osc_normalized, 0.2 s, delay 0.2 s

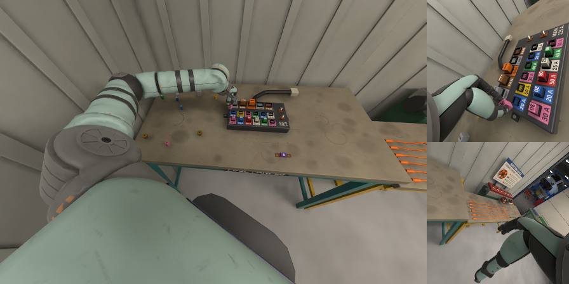R 356 -472 377, 0 0 -100, 91 -42 0, 81, tips 13 -10 103, 18 89 104, 3 90 105. L 542 286 109, -1 0 -100, -100 0 1, 3, tips 13 -27 104, 14 -47 106, 5 -38 53. Base. Camera 72 41 575, 44 33 -83, 57 -82 -2

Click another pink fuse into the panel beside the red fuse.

[0.000, 0.000, 0.000, 0.000, 0.000, 0.000, -1.00, 0.000, 0.000, 0.000, 0.000, 0.000, 0.000, 0.000, 0.000, 0.000, 0.101, -0.139, -0.007, 0.003, -0.001, 0.223, 1.00, 0.000, 0.000, 0.000, 0.000, 0.000, 0.000, 0.000, 0.000, 0.000, 0.000, 0.000, 0.000]
